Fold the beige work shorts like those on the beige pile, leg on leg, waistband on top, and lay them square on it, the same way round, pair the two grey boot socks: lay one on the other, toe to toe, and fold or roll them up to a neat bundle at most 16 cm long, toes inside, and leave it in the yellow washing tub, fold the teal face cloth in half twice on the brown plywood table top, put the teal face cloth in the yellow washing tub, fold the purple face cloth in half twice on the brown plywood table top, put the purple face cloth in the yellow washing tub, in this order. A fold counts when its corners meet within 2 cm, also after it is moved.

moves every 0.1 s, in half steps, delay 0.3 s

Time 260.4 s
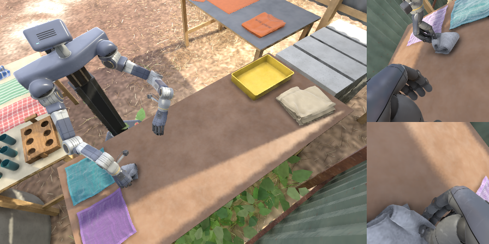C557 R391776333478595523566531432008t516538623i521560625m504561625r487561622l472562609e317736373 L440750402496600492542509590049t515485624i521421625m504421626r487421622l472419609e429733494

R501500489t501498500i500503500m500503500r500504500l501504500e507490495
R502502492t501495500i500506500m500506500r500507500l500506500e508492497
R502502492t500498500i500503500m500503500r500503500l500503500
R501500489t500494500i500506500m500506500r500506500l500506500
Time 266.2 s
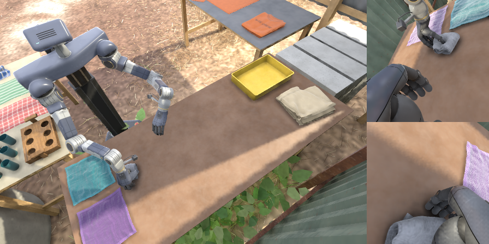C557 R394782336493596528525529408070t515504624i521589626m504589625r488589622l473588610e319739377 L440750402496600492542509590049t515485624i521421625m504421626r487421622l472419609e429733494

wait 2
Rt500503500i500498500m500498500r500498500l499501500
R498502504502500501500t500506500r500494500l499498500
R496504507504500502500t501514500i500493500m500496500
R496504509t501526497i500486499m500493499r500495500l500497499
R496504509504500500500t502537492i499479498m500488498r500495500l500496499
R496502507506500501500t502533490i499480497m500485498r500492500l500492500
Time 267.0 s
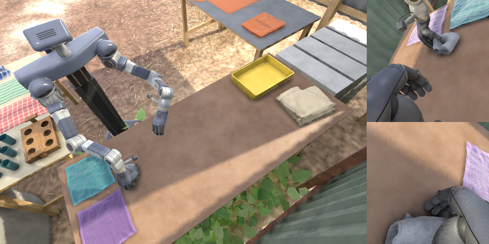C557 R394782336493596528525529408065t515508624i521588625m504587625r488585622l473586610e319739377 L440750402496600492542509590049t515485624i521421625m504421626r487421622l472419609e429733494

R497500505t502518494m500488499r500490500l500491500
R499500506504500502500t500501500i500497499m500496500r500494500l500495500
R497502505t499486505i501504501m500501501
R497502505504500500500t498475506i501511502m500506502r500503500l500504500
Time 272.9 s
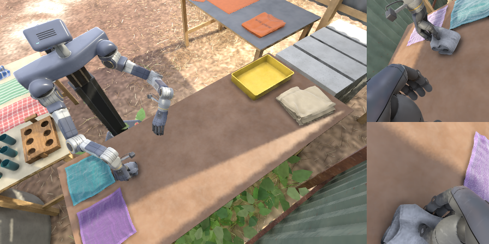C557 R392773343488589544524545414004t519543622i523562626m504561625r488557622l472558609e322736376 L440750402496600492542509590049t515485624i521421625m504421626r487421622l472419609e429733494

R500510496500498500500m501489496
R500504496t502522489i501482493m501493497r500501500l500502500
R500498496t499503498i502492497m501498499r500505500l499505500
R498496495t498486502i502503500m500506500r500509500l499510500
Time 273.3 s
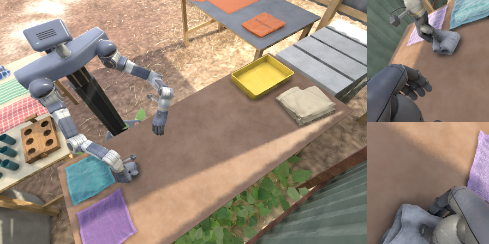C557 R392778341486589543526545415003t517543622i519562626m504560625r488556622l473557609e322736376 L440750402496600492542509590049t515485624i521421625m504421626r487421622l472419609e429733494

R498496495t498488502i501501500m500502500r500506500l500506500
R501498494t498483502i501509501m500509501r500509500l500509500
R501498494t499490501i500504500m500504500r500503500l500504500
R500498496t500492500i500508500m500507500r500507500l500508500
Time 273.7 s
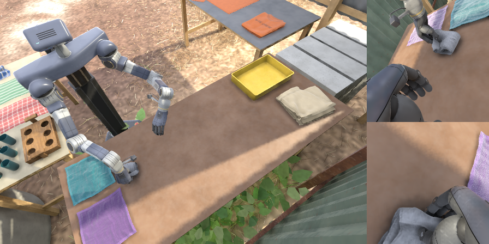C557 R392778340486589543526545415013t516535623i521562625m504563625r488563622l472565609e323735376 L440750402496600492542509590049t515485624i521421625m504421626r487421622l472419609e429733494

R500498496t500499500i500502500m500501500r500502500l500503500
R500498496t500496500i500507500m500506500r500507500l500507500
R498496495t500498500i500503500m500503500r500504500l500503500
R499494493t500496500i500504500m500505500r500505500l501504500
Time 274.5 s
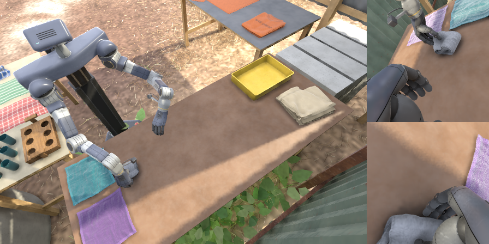C557 R393777337487589543526545415041t515519625i521575626m504575625r487576622l473577609e324733375 L440750402496600492542509590049t515485624i521421625m504421626r487421622l472419609e429733494

R500472491484502496500
R497468501484502496500t500496500i500503500m500503500r500504500l500503500
R495462506482502496500i500503500m500503500r500503500l500503500e485504495
R495464511482502496500t500496500i500503500m500503500r500503500l500503500
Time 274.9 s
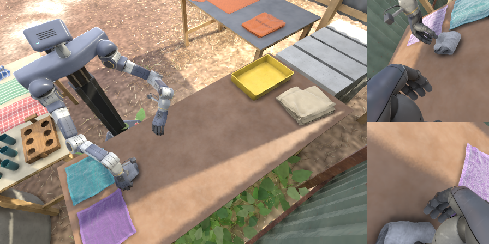C557 R394774333489593536525538411049t515515625i521579626m504579625r487579622l472582609e324732374 L440750402496600492542509590049t515485624i521421625m504421626r487421622l472419609e429733494

R496468512482504496500i500503500m500503500r500503500l500503500
R496480512484504496500t500497500i500503500r500503500
R496492513484502496500t500497500i500503500m500503500r500503500l500502500
R494498517482502496500m500502500
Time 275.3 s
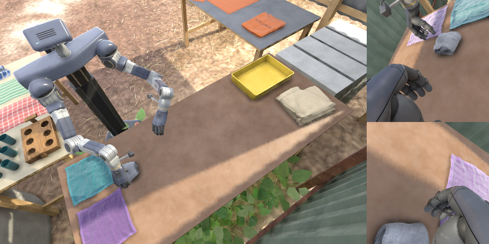C557 R394765334493597522524523406058t515510625i521583626m504583625r487584622l472587609e320734374 L440750402496600492542509590049t515485624i521421625m504421626r487421622l472419609e429733494

R493498519482502496500t501498500i500502500m500502500r500502500l500502500
R493498523482502496500
R492498525482502496500t500498500i500502500m500502500r500502500l500501500
R491500527482504496500
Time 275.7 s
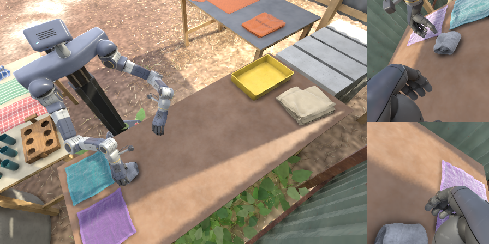C557 R393765336497600509523509403064t515508625i521586626m504586625r487587622l472589609e317739376 L440750402496600492542509590049t515485624i521421625m504421626r487421622l472419609e429733494

R490500529482504496500t500498500i500502500m500502500r500502500l501501499
R488500532484502496500t500498500
R489498535484502496500t500498500i500502500m500502500r500502500l500503499
R488498537482502496500l499504499
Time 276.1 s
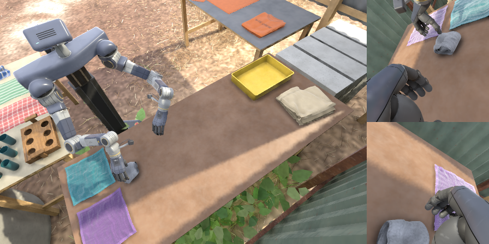C557 R392764342500600495521495402067t515506625i521588626m504588625r487589622l472590609e313744380 L440750402496600492542509590049t515485624i521421625m504421626r487421622l472419609e429733494

R487500538482502496500t500498500i500502500m500502500r500502500l499504499
R487500540484504496500l500502499
R487500538484504496500t500498500m500502500l500502499e491512513
R490500533486502497500i500501500r500501500
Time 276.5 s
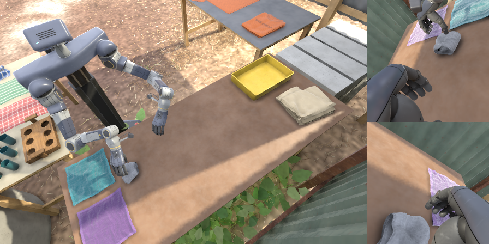C557 R390764349503598481519481404071t515504625i521590626m504590625r487591622l472592608e310750385 L440750403496600492542509590049t515485624i521421625m504421626r487421622l472419609e429733494

R492500525489500499500
R493502519494500499500
R495500511
R497500505
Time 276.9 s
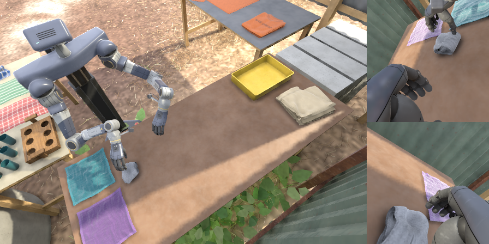C557 R388764355505596471517471406075t515502625i521591626m504592625r487592622l473591609e308752388 L440750403496600492542509590049t515485624i521421625m504421626r487421622l472419609e429733494

hold
hold
R497498501
hold
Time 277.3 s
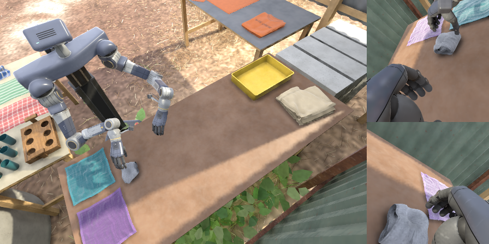C557 R387765357505595470517470406075t515502625i521592626m504592625r487592622l473591609e307753389 L440750402496600492542509590049t515485624i521421625m504421626r487421622l472419609e429732494

R497502501498500499500
R499508502t500503500i500497500m500497500r500497500l499500500
R500516504t500504500i500499500m500499500
R503520508498498499500t501515500i500493500m500496500r500495500l500498500
R504524506t500503500i500496500m500495500r500496500l500499500
R500526504498498499500t500502500i500496500r500496500l500499500
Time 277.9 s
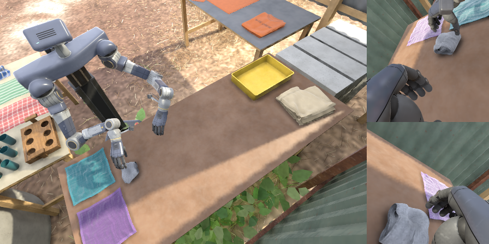C557 R387766357505595469516469406072t515504625i521590626m504590625r487591622l473589609e307754389 L440750403496600492542509590049t515485624i521421625m504421626r487421622l472419609e429733494

R499526502t500501500i500499500m500499500l499501499
R497524501t500509499i500496500m500499500r500498500l499501499
R497524501498500499500t500501500i500499500m500499500l499502498
R498526499t500508499i500494499m500495499r500498500
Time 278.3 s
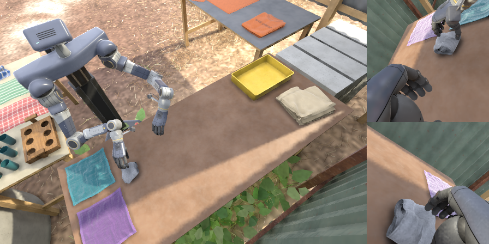C557 R388771358506595468518468407061t515510625i521585626m504586625r487586622l474584611e305755392 L440750403496600492542509590049t515485624i521421625m504421626r487421622l472419609e429733494

R500526500t500496500i500499500m500497500l500499499
R500522500l500501500
R500516500e500498496
R498510499
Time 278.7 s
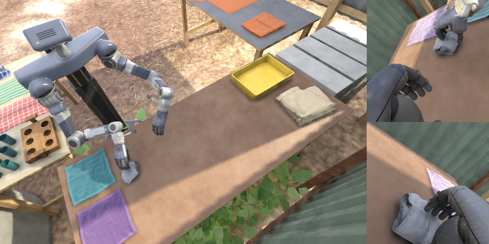C557 R388777358506594468518467407050t515517624i521581625m504583625r487584622l473584609e303757394 L440750403496600492542509590049t515485624i521421625m504421626r487421622l472419609e429733494

R498504499
hold
hold
hold
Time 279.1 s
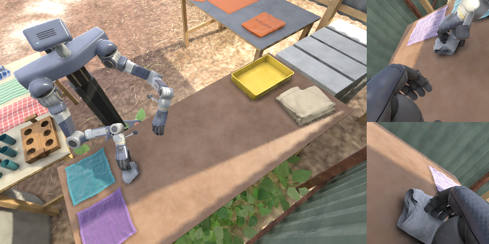C557 R389780358506594468518467407056t515512624i521582626m504582625r487583622l473585610e303757394 L440750403496600492542509590049t515485624i521421625m504421626r487421622l472419609e429733494

R497500501
R497502501
hold
R498502499
hold
R497502501
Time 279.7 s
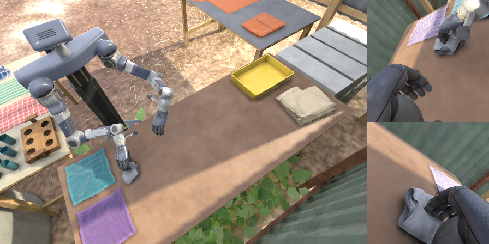C557 R388781358506594468518467407056t515512624i521582626m504582625r487583622l473585610e303757394 L440750403496600492542509590049t515485624i521421625m504421626r487421622l472419609e429733494

R499502502
hold
R497502501
R497502501
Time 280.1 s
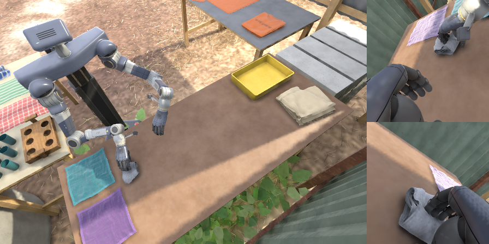C557 R388782358506594468518467407056t515512624i521582626m504582625r487583622l473585610e303757394 L440750403496600492542509590049t515485624i521421625m504421626r487421622l472419609e429733494

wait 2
R498500499t500502500i500499500m500499500r500494500l500494500
R499504497498500499500t500509499i500496499m500497499
Rt501519497i500491499m500495499
R498504499496500500500t502531493i499484498m500491499r500496500l500498499
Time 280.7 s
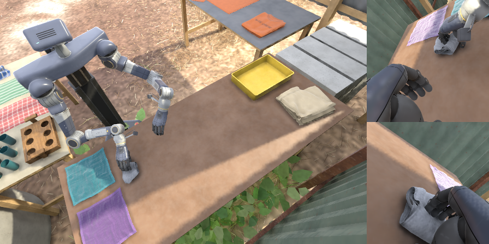C557 R389782358506594468518467407056t515512624i521582626m504582625r487583622l473585610e303757394 L440750403496600492542509590049t515485624i521421625m504421626r487421622l472419609e429733494

R499502497t502526493i499484498m500490499r500495500l500496499
R499502497496500498500t501512497i500489498m500492499r500493500l500493500
R499504497496500498500t500501501i500493499m500493500r500492500l500492500
Rt499496502i500495499m500495500r500493500l500493500
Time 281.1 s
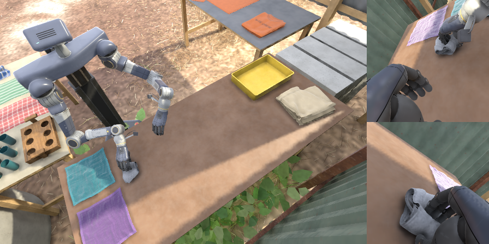C557 R389783357506594465517465408022t516536620i521571624m504575624r487576622l473578609e302757394 L440750402496600492542509590049t515485624i521421625m504421626r487421622l472419609e429733494

R498504499497500501500t499497502i500496500r500494500l500495500
R499506497496500500500t499496502i500498500r500495499l500497500
R499506497t500503500i500495500m500497500l500498500
R497506496498500499500t501507498i500494499m500496500r500497499l500498500
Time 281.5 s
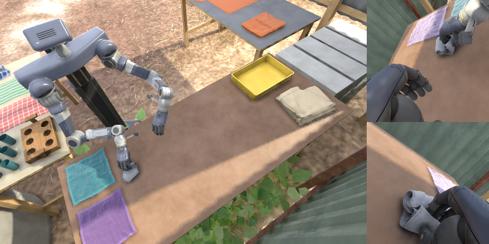C557 R389783356507593463517463409015t516538621i521567624m504569625r487569622l473569609e302757395 L440750403496600492542509590049t515485624i521421625m504421626r487421622l472419609e429733494

R497506496496500498500t502515495i500490498m501494499r500497500l500498500
R499508497t502519493i500488497m501493498r500497500l500498500
R499508497497500501500t503526488i499483494m501490497r501497500l500498500
R499506497497500501500t503526488i499482494m500490497r501496500l500498500
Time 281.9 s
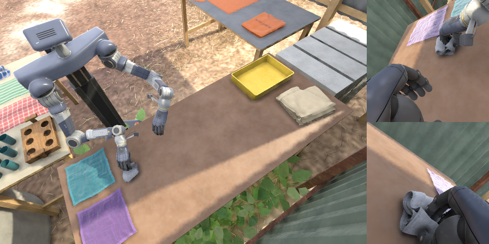C557 R389783355508591460517459410015t516536622i521564625m504567625r487565622l473566609e302758395 L440750403496600492542509590049t515485624i521421625m504421626r487421622l472419609e429733494

R499508497498500499500t504527486i499481493m500489496l500498500
R499508497498500499500t504527486i500480493r500496499l500498500
R499508497498500499500t504528485i500479492m501488496r500496499l500498500 L498498499
R499508497498500499500r500496499
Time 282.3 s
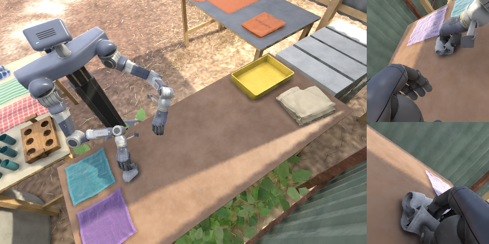C557 R389783355508590458517457411009t516540621i520564625m504565625r488563622l473563609e302758395 L440750403496600492542509590049t515485624i521421625m504421626r487421622l472419609e429732494

R497508496498500499500i499478492r500496499l500499500
Rm500488496r500496499l500499500
R498506499l500499500
Rt504529485i499478492r500496499l500499500
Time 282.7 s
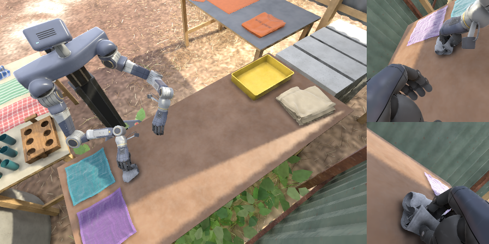C557 R389784354509589455517455413008t516541621i521564625m505564625r487562622l472561609e301758395 L440750403496600492542509590049t515485624i521421625m504421626r487421622l472419609e429732493

R498506499m500488495l500499500
Ri498477491r501496499
Rt503529484i498477491m501487495r501495499l500499500
hold
Rr501493497
Rr501493497
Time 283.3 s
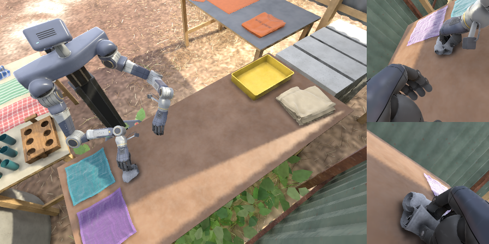C557 R389783354509589455517454413008t516541622i521564625m504563625r487561622l472559609e301758395 L440750403496600492542509590049t515485624i521421625m504421626r487421622l472419609e429732493

R498506499
Rt503530484
hold
R498500499500500500500
hold
R498500499502500501500
R498494499i498476491
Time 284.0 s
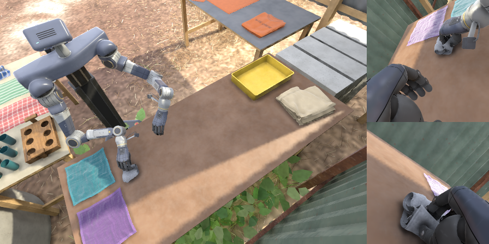C557 R389783354509589454517453413008t517541622i521564626m505563625r488559622l472559609e301758395 L440750403496600492542509590049t515485624i521421625m504421626r487421622l472419609e429732493

R498484499502498501500
R500478500l500499500
R498474499500498500500m500488495
R500472500501496498500m500488495
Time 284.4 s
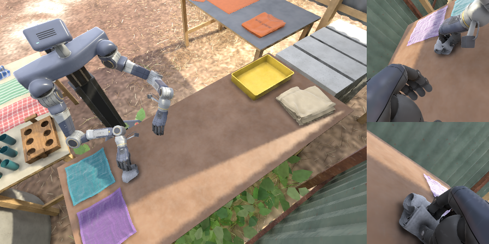C557 R390781354509589455518454413007t516541622i518564626m505562625r488558621l472559609e301758395 L440750402496600492542509590049t515485624i521421625m504421626r487421622l472419609e429732493

R500472500t504531483
R500470500500498500500
R500470500500498500500i503476490
R500472500500498500500m501488495
